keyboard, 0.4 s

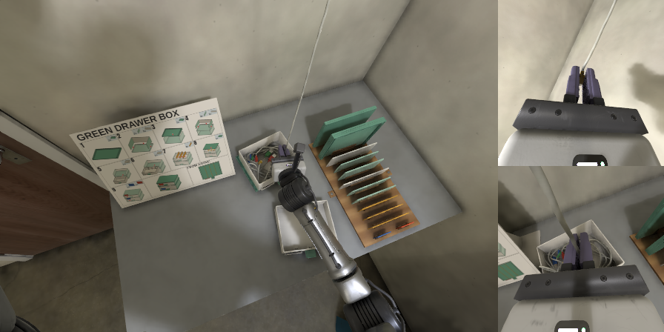R 108 651 344, -11 32 94, 99 0 11, 3. L 107 -87 338, 54 68 49, -82 29 50, 10. Base. Head 17 66. Camera 803, 0 91 41, 100 0 0

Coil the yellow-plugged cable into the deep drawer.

R> d33 f43 w20 x3 L> d34 f42 w27 k6 q1 j5 x10
